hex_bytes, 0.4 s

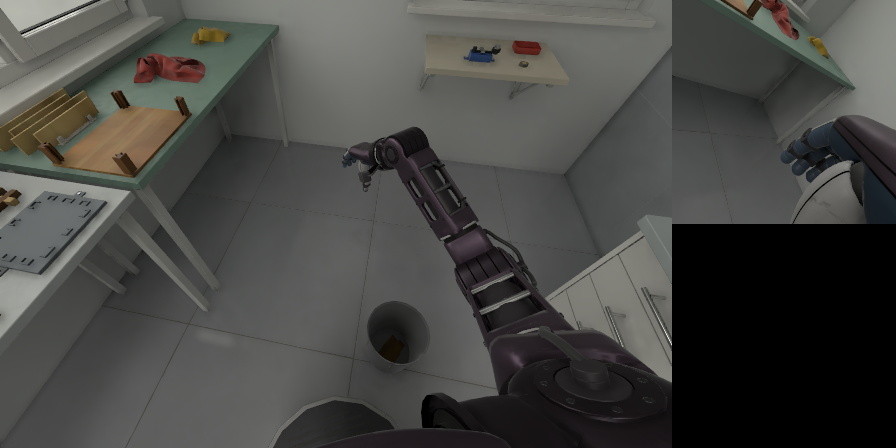R 48 479 525, -9 98 15, -52 -18 83, 72, tips 13 -3 104, 18 82 105, 3 81 106, -10 82 102, -24 82 89. Base. Head -16 52. Camera 1377, 0 79 61, 100 0 0

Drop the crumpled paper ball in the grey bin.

8067FD7FB8008008001AB8008008008008008008008008008008008008008008008277A279F800800
